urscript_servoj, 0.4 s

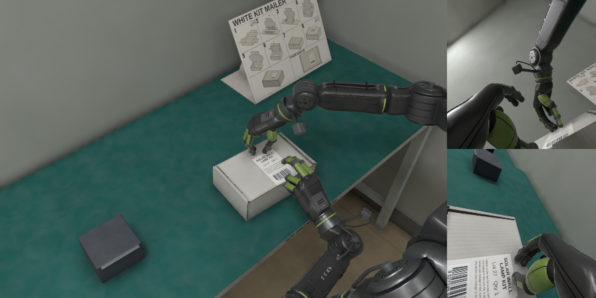R joints 71 18 -78 64 74 -50 -6, 615 -23 96, 1 0 -100, 66 75 0, 17, tips 15 32 124, 23 65 126, 6 63 126, -10 40 66, -21 39 60. L joints 27 21 -81 103 -80 -78 98, 465 6 140, 95 -5 -32, -32 0 -95, 76, tips 15 0 124, 24 -91 125, 6 -91 125, -10 -40 66, -21 -39 60. Torso joints 429. Base. Camera -11 595 989, 55 -43 -71, -61 -79 0
servoj([1.2355, 0.3227, -1.3534, 1.1222, 1.2929, -0.8776, -0.1018]) # right
rq_move(210) # right
set_thumb([0.015, 0.032, 0.124]) # right
set_index([0.023, 0.065, 0.126]) # right
set_middle([0.006, 0.063, 0.126]) # right
set_ring([-0.010, 0.040, 0.066]) # right
set_little([-0.021, 0.039, 0.060]) # right
servoj([0.4677, 0.3664, -1.4167, 1.7923, -1.3952, -1.3624, 1.7175]) # left
rq_move(53) # left
set_thumb([0.015, 0.000, 0.124]) # left
set_index([0.024, -0.091, 0.125]) # left
set_middle([0.006, -0.091, 0.125]) # left
set_ring([-0.010, -0.040, 0.066]) # left
set_little([-0.021, -0.039, 0.060]) # left
set_torso([0.429])
set_base([0.000, 0.000, 0.0000])

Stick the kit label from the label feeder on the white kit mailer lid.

servoj([1.2103, 0.3955, -1.3793, 1.2985, 1.2120, -0.8838, 0.0356]) # right
set_index([0.024, 0.063, 0.126]) # right
set_middle([0.006, 0.063, 0.125]) # right
set_ring([-0.010, 0.041, 0.066]) # right
set_little([-0.021, 0.040, 0.060]) # right
servoj([0.3925, 0.5346, -1.4580, 2.0546, -1.4517, -1.4294, 1.6383]) # left
rq_move(46) # left
set_index([0.024, -0.093, 0.125]) # left
set_middle([0.006, -0.093, 0.125]) # left
set_ring([-0.010, -0.040, 0.065]) # left
set_base([0.000, 0.000, 0.0001])
